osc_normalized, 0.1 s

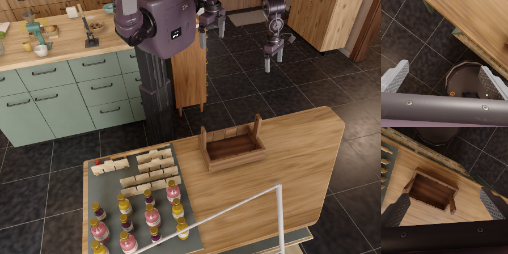R 311 5 503, -1 2 -100, 6 100 2, 110. L 473 314 283, 17 -1 -99, -3 -100 0, 110. Base. Camera 947 -859 1070, -48 52 -71, 77 64 -5

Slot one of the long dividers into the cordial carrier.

[0.026, -0.001, 0.004, 0.030, 0.012, -0.094, -1.00, 0.000, 0.000, 0.000, 0.000, 0.000, 0.000, -1.00, 0.000, 0.000, 0.000]
